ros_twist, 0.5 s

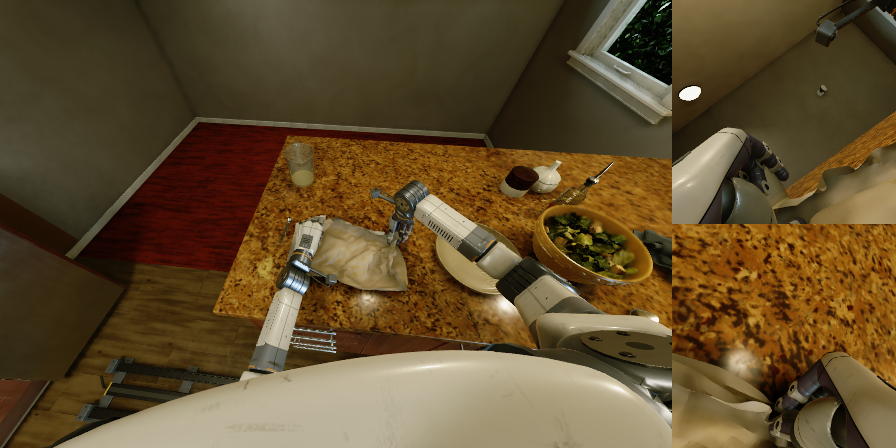R 519 -267 935, -38 27 -88, 73 -49 -47, 0, tips 14 41 126, 20 50 125, 4 48 126, -12 47 122, -28 49 109. L 576 -36 986, 75 -33 -57, -52 24 -82, 24, tips 15 -19 124, 16 -74 125, 6 -44 74, -10 -40 66, -22 -39 60. Base. Head -9 53. Camera 121 -11 1598, 59 -10 -80, -16 -99 0

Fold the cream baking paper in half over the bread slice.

right_twist: {linear: {x: 0.000, y: 0.000, z: 0.000}, angular: {x: 0.00, y: 0.00, z: 0.00}}
right_gripper: {position: 0.000}
right_thumb: {thumb_x: 0.000, thumb_y: 0.000, thumb_z: 0.000}
right_index: {index_x: 0.000, index_y: 0.000, index_z: 0.000}
right_middle: {middle_x: 0.000, middle_y: 0.000, middle_z: 0.000}
right_ring: {ring_x: 0.000, ring_y: 0.000, ring_z: 0.000}
right_little: {little_x: 0.000, little_y: 0.000, little_z: 0.000}
left_twist: {linear: {x: 0.001, y: 0.000, z: -0.001}, angular: {x: 0.00, y: 0.00, z: 0.00}}
left_gripper: {position: 0.017}
left_thumb: {thumb_x: -0.001, thumb_y: -0.010, thumb_z: 0.000}
left_index: {index_x: -0.001, index_y: 0.010, index_z: 0.002}
left_middle: {middle_x: 0.000, middle_y: 0.000, middle_z: 0.000}
left_ring: {ring_x: 0.000, ring_y: 0.000, ring_z: 0.000}
left_little: {little_x: 0.000, little_y: 0.000, little_z: 0.000}
cmd_vel: {linear: {x: 0.000, y: 0.000}, angular: {z: 0.000}}
head: {pan: 0.00, tilt: 0.00}
